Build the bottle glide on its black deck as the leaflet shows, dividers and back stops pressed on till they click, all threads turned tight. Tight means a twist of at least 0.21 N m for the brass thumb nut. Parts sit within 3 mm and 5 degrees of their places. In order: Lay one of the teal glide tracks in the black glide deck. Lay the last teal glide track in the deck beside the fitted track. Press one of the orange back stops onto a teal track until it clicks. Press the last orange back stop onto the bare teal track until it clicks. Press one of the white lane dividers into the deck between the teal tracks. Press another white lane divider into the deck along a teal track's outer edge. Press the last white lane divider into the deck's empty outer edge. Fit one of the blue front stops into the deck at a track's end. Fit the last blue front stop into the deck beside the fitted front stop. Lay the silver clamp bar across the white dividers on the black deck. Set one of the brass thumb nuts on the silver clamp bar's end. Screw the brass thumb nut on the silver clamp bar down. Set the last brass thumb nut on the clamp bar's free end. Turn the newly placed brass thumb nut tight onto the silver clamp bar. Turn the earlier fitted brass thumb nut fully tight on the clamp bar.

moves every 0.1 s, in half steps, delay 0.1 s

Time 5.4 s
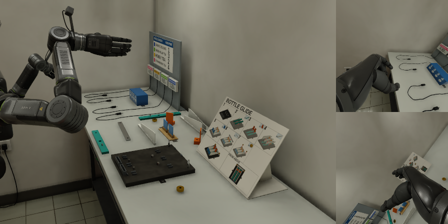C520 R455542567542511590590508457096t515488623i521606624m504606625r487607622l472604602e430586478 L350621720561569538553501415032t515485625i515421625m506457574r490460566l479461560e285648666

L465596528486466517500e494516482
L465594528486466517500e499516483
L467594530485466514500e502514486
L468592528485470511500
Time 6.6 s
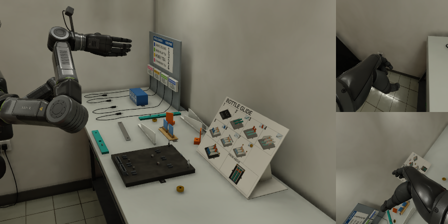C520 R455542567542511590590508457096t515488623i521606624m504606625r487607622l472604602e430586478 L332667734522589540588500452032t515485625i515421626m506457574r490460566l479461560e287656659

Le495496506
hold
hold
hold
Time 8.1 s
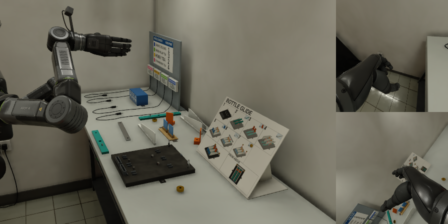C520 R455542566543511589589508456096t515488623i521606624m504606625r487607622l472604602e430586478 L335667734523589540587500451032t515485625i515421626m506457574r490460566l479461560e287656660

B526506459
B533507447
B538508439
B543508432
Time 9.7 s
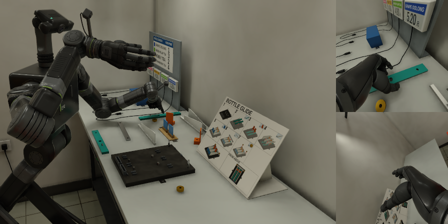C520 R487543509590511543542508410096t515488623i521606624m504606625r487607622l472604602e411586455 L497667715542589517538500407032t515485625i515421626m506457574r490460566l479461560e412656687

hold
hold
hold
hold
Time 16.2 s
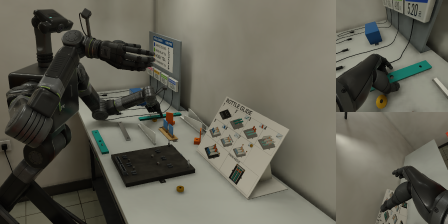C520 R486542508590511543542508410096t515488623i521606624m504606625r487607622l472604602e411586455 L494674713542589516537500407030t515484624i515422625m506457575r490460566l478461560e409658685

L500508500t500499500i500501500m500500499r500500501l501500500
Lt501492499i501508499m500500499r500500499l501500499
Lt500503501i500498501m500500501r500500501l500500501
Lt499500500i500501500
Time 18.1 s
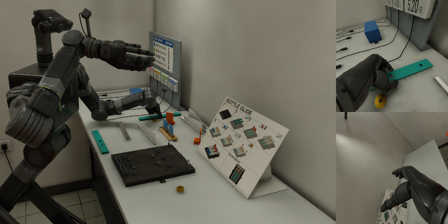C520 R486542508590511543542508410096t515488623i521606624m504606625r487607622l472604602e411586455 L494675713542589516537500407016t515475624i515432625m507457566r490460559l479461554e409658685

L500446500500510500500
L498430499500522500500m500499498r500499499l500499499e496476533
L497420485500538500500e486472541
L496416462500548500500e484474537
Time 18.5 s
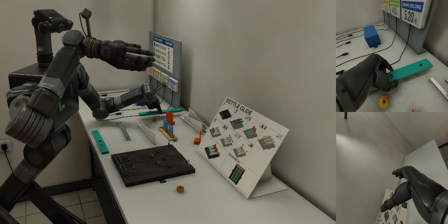C520 R486542508590511543542508410096t515488623i521606624m504606625r487607622l472604602e411586455 L495666713544589513529500404016t515475624i515432625m507456564r490459557l479460552e409656688

L495428435500556500500m500499499r499499499l500499499e484484525
L495452414500558500500e480494514
L495472401500562500500e477500509
L495482398500562500500e478500505
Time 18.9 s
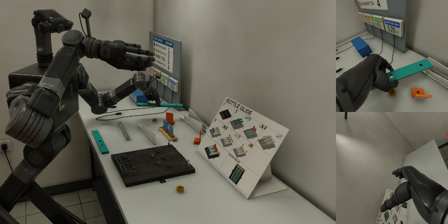C520 R486542509590511543542508410096t515488623i521606624m504606625r487607622l472604602e411586455 L494652698545589494486500401017t515475624i515432625m507455562r490458556l478459551e404652694

L496486400500562500500e480500504
L498488401498562499500e486498507
L497490405498562499500
L497488405500562500500
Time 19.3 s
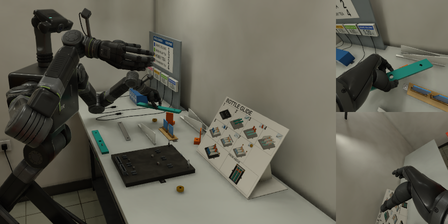C520 R486542508590511543542508410096t515488623i521606624m504606625r487607622l472604602e411586455 L493649679539589477450500413017t515475624i515432625m507455562r490458556l478459551e402652695

L500486405500564500500
L500488408497562500500
L500490408497562500500
L500492408498562499500
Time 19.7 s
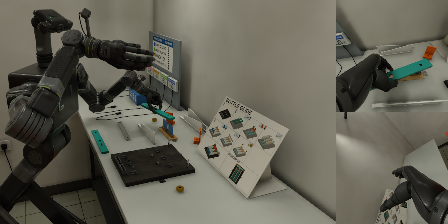C520 R486542508590511543542508410096t515488623i521606624m504606625r487607622l472604602e411586455 L491647659525589463417500444017t515475624i515432625m507455562r490458556l478459551e403650697

L501496406498562499500
L501500406499562502500
L502504405499562502500
L502506405498562499500
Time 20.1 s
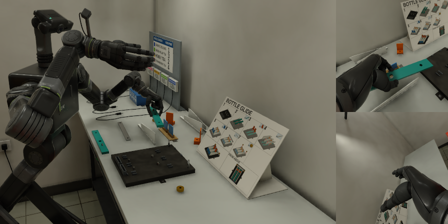C520 R486542508590511543542508410096t515488623i521606624m504606625r487607622l472604602e411586455 L490647639507589455401500485017t515475624i515432625m507455562r490458556l478459551e411648696

L502508402498562499500
L501510401500562500500
L500510398499562502500
L500510395497562500500
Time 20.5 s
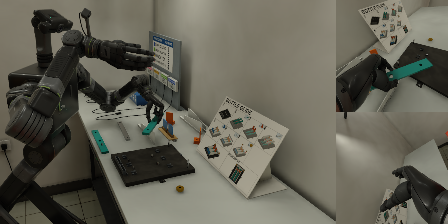C520 R486542508590511543542508410096t515488623i521606624m504606625r487607622l472604602e411586455 L489649616484589458406500535017t515475624i515432625m507455562r490458556l478459551e426648688

L500508392497562500500
L498508388498560499500
L498512388500558500500
L496518394500556500500
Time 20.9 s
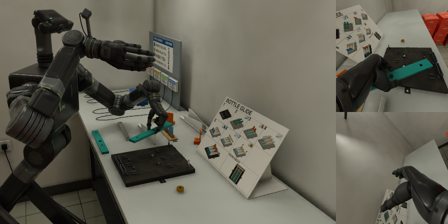C520 R486542508590511543542508410096t515488623i521606624m504606625r487607622l472604602e411586455 L489651594467589468431500572017t515475624i515432625m507455562r490458556l478459551e442648671

L496528410500548500500
L496540434498540499500
L498546462498528499500
L497542485498516499500
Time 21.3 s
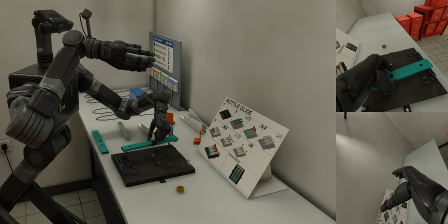C520 R486543508590511543542508410096t515488623i521606624m504606625r487607622l472604602e411586455 L488657578459589480455500590017t515475624i515432625m507455562r490458556l478459551e448647659

L497530497
hold
L499502502
hold
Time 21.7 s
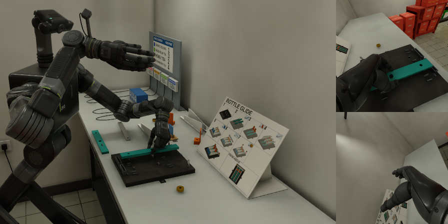C520 R486542508590511543542508410096t515488623i521606624m504606625r487607622l472604602e411586455 L488664576458589482462500593017t515475624i515432625m507455562r490458556l478459551e448648657

hold
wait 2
L499496504
L498496506500502500500
hold
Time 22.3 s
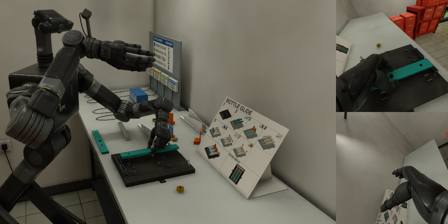C520 R486542508590511543542508410096t515488623i521606624m504606625r487607622l472604602e411586455 L488664576458589482462500592017t515475624i515432625m507455562r490458556l478459551e448648657

hold
L499498502
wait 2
L499500502
L499504502
L499508502503498500500
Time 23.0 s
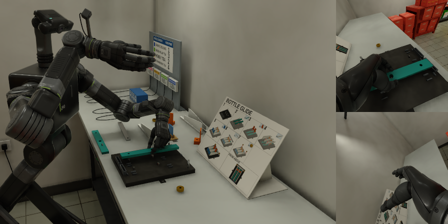C520 R486542508590511543542508410096t515488623i521606624m504606625r487607622l472604602e411586455 L488664576457589483463500593017t515475624i515432625m507455562r490458556l478459551e448648657

L500508500
L500506500
L499506502502500501500
L499506502
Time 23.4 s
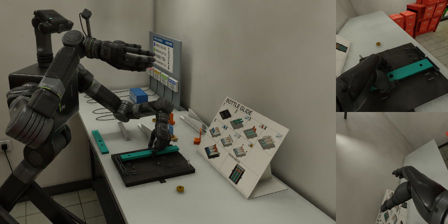C520 R486542508590511543542508410096t515488623i521606624m504606625r487607622l472604602e411586455 L488666576458589484462499592017t515475624i515432625m507455562r490458556l478459551e448649657

L499506502
L499508502
L499508502
L499508502
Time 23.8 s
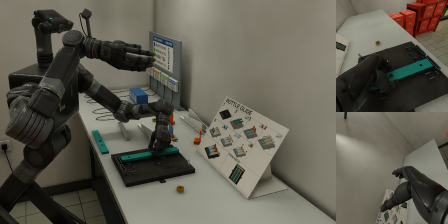C520 R486542508590511543542508410096t515488623i521606624m504606625r487607622l472604602e411586455 L488668576457589484462498592017t515475624i515432625m507455562r490458556l478459551e447649656

L497508503
L497508503
L499506502
L499502502
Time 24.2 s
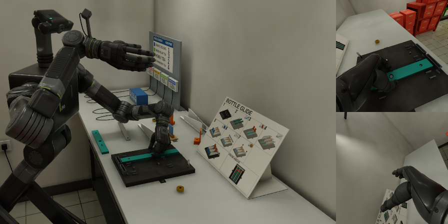C520 R486542508590511543542508410096t515488623i521606624m504606625r487607622l472604602e411586455 L488670576457589484462498592017t515475624i515432625m507455562r490458556l478459551e447650656

L499500502
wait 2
Lt500489498i501510498
Lt500499500i500500501
Lt500501500i500499500
Lt500501500i500499500
Lt500502499i500498499
Lt500502500i500497500
Lt500508500i500490500m500501504r500500503l500500502
Lt500508500i500488500m500502507r500501504l500501503
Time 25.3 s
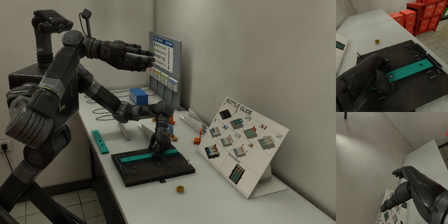C520 R486542508590511543542508410096t515488623i521606624m504606625r487607622l472604602e411586455 L488671576457589484462498592021t515479624i515430625m507455562r490458556l478459551e447650656

Lt500506500i500487500m500501508r501503505l501502506
Lt500502500i500491500m499501507r500501506
Lm499500505l500500503
Lr500499503l500500502
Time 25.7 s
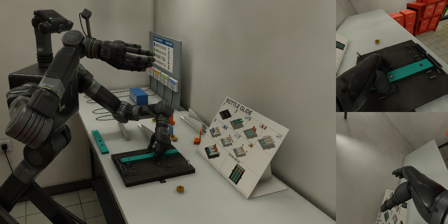C520 R486542508590511543542508410096t515488623i521606624m504606625r487607622l472604602e411586455 L488671576457589484462498592034t515486624i515418625m507457571r490460562l479461556e446650656

Li500499500r500500502l500500502
Li500501500m500500501
L499496502i500502500
L499494502r500500501
L496486505i500503500
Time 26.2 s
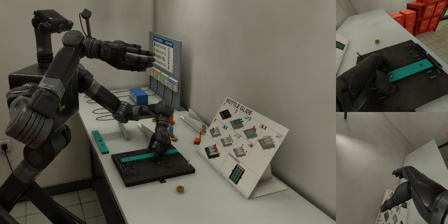C520 R486542508590511543542508410096t515488623i521606624m504606625r487607622l472604602e411586455 L488670576457589484462498592034t515486624i515417625m506457574r490460566l478461559e446650656

L489472509500502500500i500503500
L476466519498510499500
L458468530498522499500
L441476542500536500500
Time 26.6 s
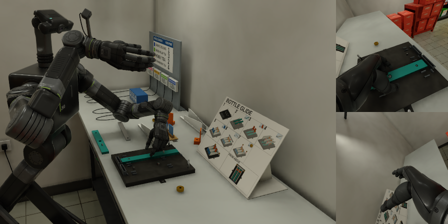C520 R486542508590511543542508410096t515488623i521606624m504606625r487607622l472604602e411586455 L485665578457589486466499594033t515486624i515420625m506457574r490460566l478461559e447649658

L427478551500548500500
L422482554500556500500
L419482555499560502500
L419486555499560502500e507472541
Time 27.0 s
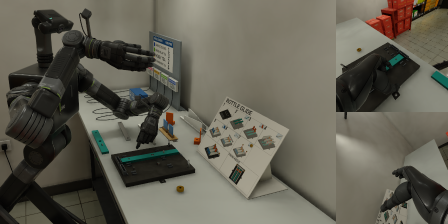C520 R486542508590511543542508410096t515488623i521606624m504606625r487607622l472604602e411586455 L470661589455589501500499600033t515486624i515420625m506457574r490460566l478461559e446648664

L420490553500560500500e514452554
L422496554502560501500e514452549
L422502554500562503500e510456540
L419510555500562503500e509460536
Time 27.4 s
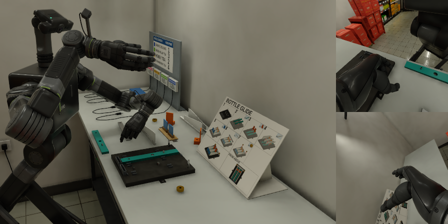C520 R486542508590511543542508410096t515488623i521606624m504606625r487607622l472604602e411586455 L453660602461589522546499589033t515486624i515420625m506457574r490460566l478461559e448639675

L419516555499562502500e507462532
L419520555499558502500e504470527
L422520554500556503500e503472524
L426518550502550501500e504474520
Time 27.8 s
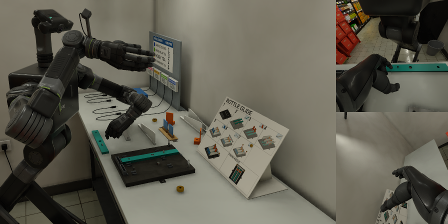C520 R486543508590511543542508410096t515488623i521606624m504606625r487607622l472604602e411586455 L439664612471589534575499566033t515486624i515420625m506457574r490460566l478461559e448633680

L435516545500542500500e503476515
L446514538499532502500e497488513
L460510529499522502500
L474506518502514501500
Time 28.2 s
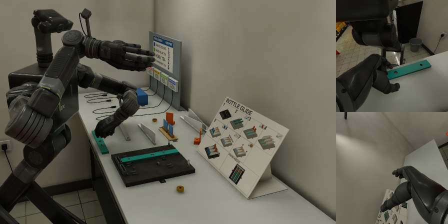C520 R486542508590511543542508410096t515488623i521606624m504606625r487607622l472604602e411586455 L426667621481589541591500542033t515486624i515420625m506457574r490460566l478461559e449629683

L487502510
hold
hold
hold
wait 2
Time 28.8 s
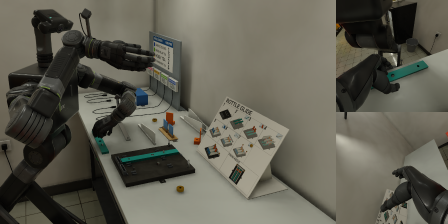C520 R486542508590511543542508410096t515488623i521606624m504606625r487607622l472604602e411586455 L424668622483589542592500538033t515486624i515420625m506457574r490460566l478461559e448629684

L501500498
hold
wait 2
B498500500
B492499501
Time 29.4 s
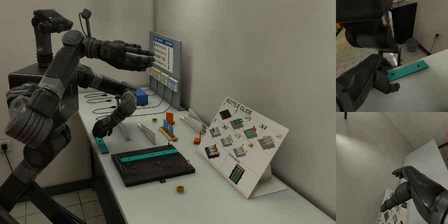C520 R486542508590511543542508410096t515488623i521606624m504606625r487607622l472604602e411586455 L424668622483589542592500538033t515486624i515420625m506457574r490460566l478461559e448630683

B488498501
L494498500498500499500
L494498500
hold
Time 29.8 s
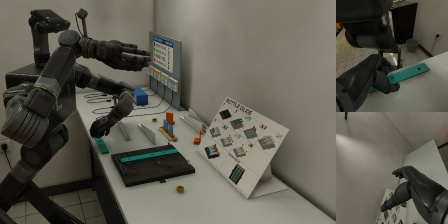C520 R482542508590510543542508410096t515488623i521606624m504606625r487607622l472604602e408586455 L420668622483589542592499538033t515486624i515420625m506457574r490460566l478461559e444630684

hold
hold
hold
hold
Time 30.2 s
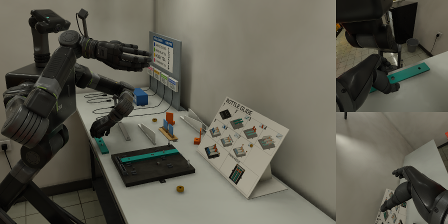C520 R484543508590511543542508410096t515488623i521606624m504606625r487607622l472604602e408586455 L421668622483589542592500538033t515486624i515420625m506457574r490460566l478461559e445630684

hold
hold
hold
L497512503
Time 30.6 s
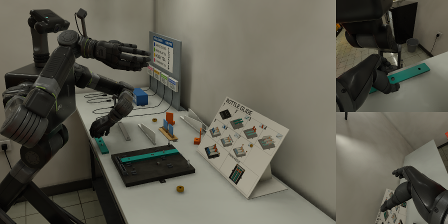C520 R483542508590511543542508410096t515488623i521606624m504606625r487607622l472604602e408586455 L421668622483589542592500538033t515486624i515420625m506457574r490460566l478461559e444630684

L495526503
L495530503
L496526502t500498500i500503500
L500522500i500502500
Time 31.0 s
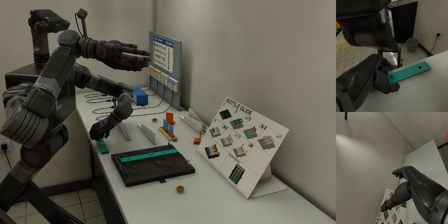C520 R483542508590511543542508410096t515488623i521606624m504606625r487607622l472604602e408586455 L420673622483589542592500538032t515486624i515420625m506457574r490460566l478461559e443632684

L500516500t501492499i501508499m500500499r500500498l501500499
L500508500t500497500i500503500m501500500r500500499l501500500
L499502502t500493499i500507499m500500499
L499500502t500487498i501513498m500500497r500500497l500500498
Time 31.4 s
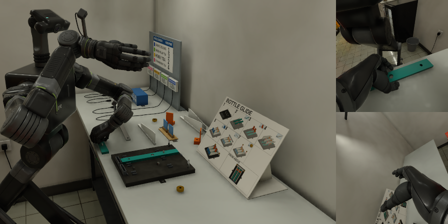C520 R483542508590511543542508410096t515488623i521606624m504606625r487607622l472604602e408586455 L420676622483589542592500538025t516481624i516426625m506457574r490460565l479461559e442633684

Lt500486498i501513498
Lt501484497i502515497m500500497l501500497
Lt501486497i502513497m500500497r500500497l501499498
Lt501485496i502514496m500500497l501499498
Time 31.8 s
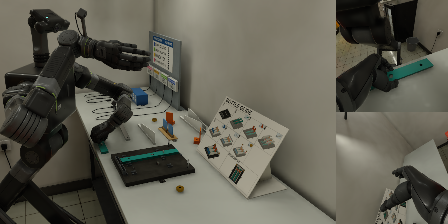C520 R483542508590511543542508410096t515488623i521606624m504606625r487607622l472604602e408586455 L420676622483589542592500538017t516476624i516432625m506457570r490460562l479460556e442633684

Lt501484496i501514496m500500497r500500497l500500498
Lt501481495i501517495m500500497r500500497l500500498
Lm500500497l500500498
hold
Lm500499498r500499498l500499498
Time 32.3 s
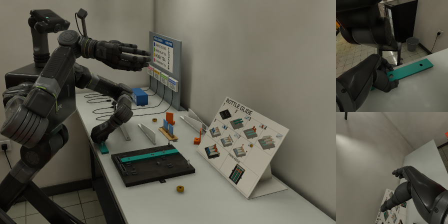C520 R483542508590511543542508410096t515488623i521606624m504606625r487607622l472604602e408586455 L420676622483589542592500538016t516475624i515432624m506457566r490460559l479460553e442633684

L500498500
L503484497
L508468494500498500500m500499499r499499499l500499499
L524460481500488500500
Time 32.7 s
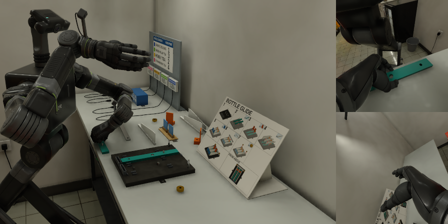C520 R483542508590511543542508410096t515488623i521606624m504606625r487607622l472604602e408586455 L420675622483589542592500538017t516475624i515432624m506456564r490459557l478459551e443632684

L540460468500478500500
L556460456500470500500r500498499
L568460448500462500500
L573462442499458502500
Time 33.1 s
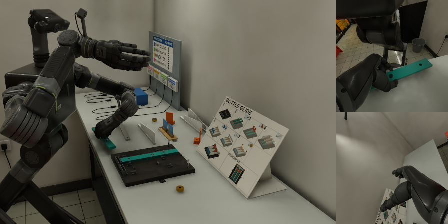C520 R483542508590511543542508410096t515488623i521606624m504606625r487607622l472604602e408586455 L428667616477589539586500551017t515475624i515432624m506455563r490458556l478458551e447629681

L576462442500454500500
L576462442500452500500
L573464442500450500500
L578468440498448499500e520480480
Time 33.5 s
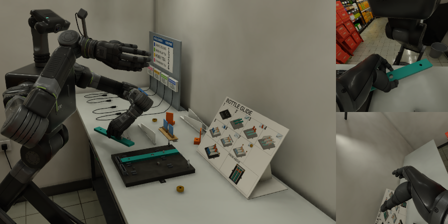C520 R483542508590511543542508410096t515488623i521606624m504606625r487607622l472604602e408586455 L443659603465589530566500575017t515475624i515432624m506455563r490457555l478458551e451627676

L578474440498448499500
L579482438500446500500
L577494437500446500500
L579504438500448500500
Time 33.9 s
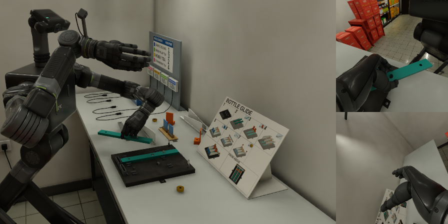C520 R483542508590511543542508410096t515488623i521606624m504606625r487607622l472604602e408586455 L459654590456589515533500594017t515475624i515432624m506455563r490457555l478458551e455624671

L578510440500450497500
L576514439500450497500
L576516439498452499500e513498466
L571516442500456500500
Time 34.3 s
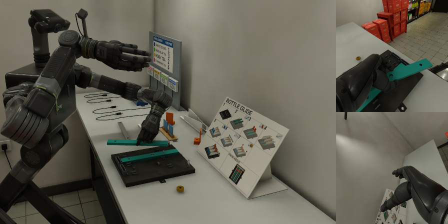C520 R483543508590511543542508410096t515488623i521606624m504606625r487607622l472604602e408586455 L476655576454589498497500600017t515475624i515432624m506455563r490457555l478458551e458624664

L568516445501460498500t500482495i503518495
L559518453500466497500
L548522462500474497500
L528526477500484497500
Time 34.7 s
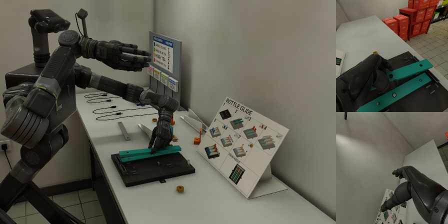C520 R483543508590511543542508410096t515488623i521606624m504606625r487607622l472604602e408586455 L490659564455588485469500595017t514475624i515432625m506455563r490457555l478458551e460624656

L515526486498492499500
L505518497
hold
hold
